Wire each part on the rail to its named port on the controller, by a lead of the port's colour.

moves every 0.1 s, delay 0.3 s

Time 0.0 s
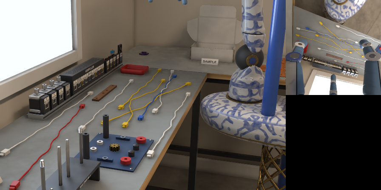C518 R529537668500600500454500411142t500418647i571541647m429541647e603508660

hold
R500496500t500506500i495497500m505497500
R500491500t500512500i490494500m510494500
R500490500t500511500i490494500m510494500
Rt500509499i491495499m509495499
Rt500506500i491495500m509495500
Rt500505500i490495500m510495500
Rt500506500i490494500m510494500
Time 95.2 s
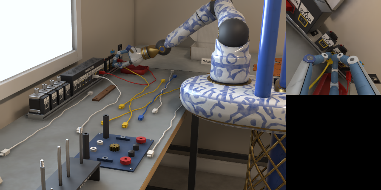C518 R469620739410536522509466594004t500486645i502501641m491511644e584546700

hold
R494500500
hold
Rt500512494i495497497m513485491
hold
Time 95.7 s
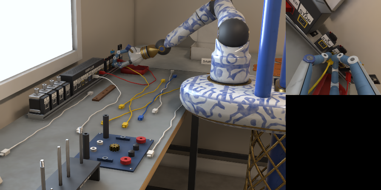C518 R469619739409536522509466594004t500487645i502501640m492512644e584546700

hold
R494504500
R494507501499500501500
R493503501
R493499501
R493501500
R493505500
R494503500
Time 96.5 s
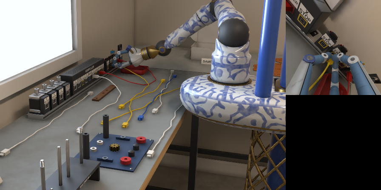C518 R469620739409535522510467594004t500487645i503501640m492511644e584547700

R494499500500499499500
R494501500
R495505500
R495503500
R495499500
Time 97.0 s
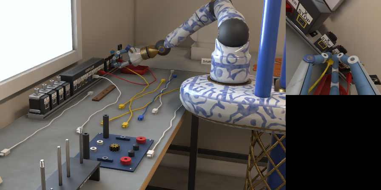C518 R468620739409536522509467594004t500487645i503501640m492512644e584547700

hold
hold
hold
hold
hold
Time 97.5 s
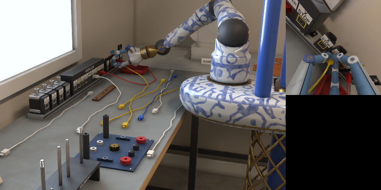C518 R468620739409536521509467594004t500487645i502501640m492512644e583546700

R494504500
R492505501
R492503501
R492501501
R493502501
R493505501
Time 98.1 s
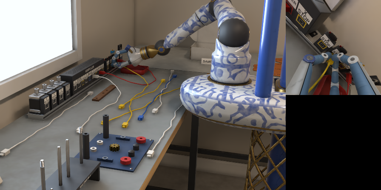C518 R468620739409536522509467594004t500487645i503501640m492512644e583547700

R493503501
R493501500500500499500
R495500500498500495500
R497500499497499490500
R498500498497499486500
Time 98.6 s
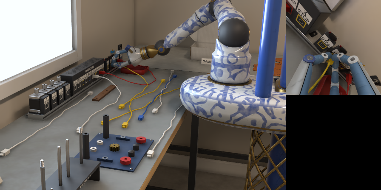C518 R468620739409536522509467594004t500487645i503501640m492511644e583547700

R499500498497500486500i493496495m512485491
R499500499497500491500
R500501499499500496500
hold
hold
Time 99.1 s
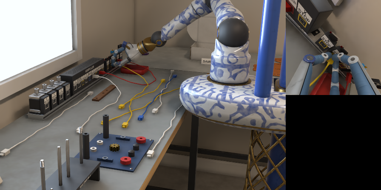C518 R468620739417552519504471596005t500487645i503502641m492512644e579538698

hold
R500501499t500506497i496498497m507492496
R500500500t500499500i500499500m501500500
Ri501501500m499500500
Rt500499500i502501500m498501500
Rt500498500i503502501m498500500
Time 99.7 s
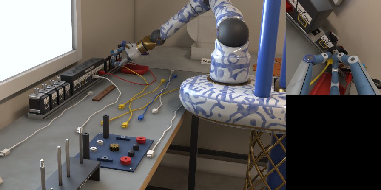C518 R468620739418554519503471596006t500486645i504501641m492512644e576535697

R502500500t500497500i503502501m497501500
R504499499
R506497499t500499500e506498500
R509493498t500499500i506504502m497498501e509493498
R512490495t500498501i508505504m496497502e511489496
R514488489500497500500i509505504m495497502e512485494
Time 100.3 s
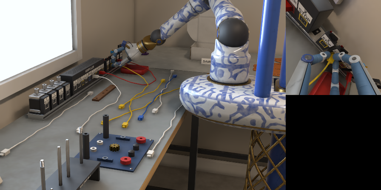C518 R469619739418554519503471596013t500482645i507503642m489514645e576535697

R515488482500494501500t500498501i506504503m496498501e511482493
R514491472501489502500i504503501e508481492
R513493463501485503500e506483492
R512496457501482503500t500499500m499500500e505488494
R511497455502480503500
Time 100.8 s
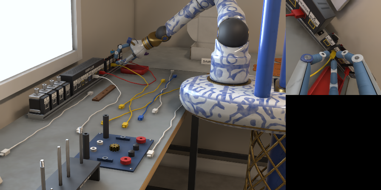C518 R475614734417554516500471596022t500480646i516509646m484511646e582529695

R511498453502479503500
R510498453501480503500
R507498455501480503500e496495497
R504499455501479502500e492496498
R502500455501479501500e487496498
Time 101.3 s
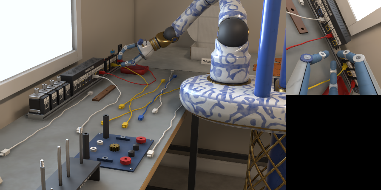C518 R481612710413549489470466589026t500479646i518510646m482511647e585521691

R500500455501480500500e483495497
R499500456501480500500e482496497
R499500456502480500500e481496497
R499500456502479501500e480497497
R499500455502480501500e479498497
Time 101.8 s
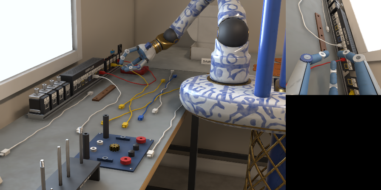C518 R483611688420547463444463575026t500479646i518510646m482511647e581519690

R500502455502480500500e478498496
R501504453502480500500e477498495
R502507450503481500500e476500495
R504510447504481499500e475500494
R505511446504481499500e472500493
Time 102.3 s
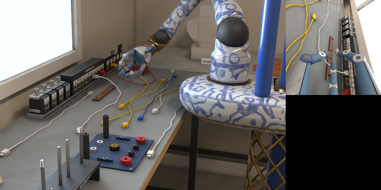C518 R483612662439549437421460546026t500479646i518510646m482511647e568518688

R504513449504481499500e468501491
R503515455504482499500e463500486
R501516464504484500500e462502484
R500514476504487500500
R499510488503491500500
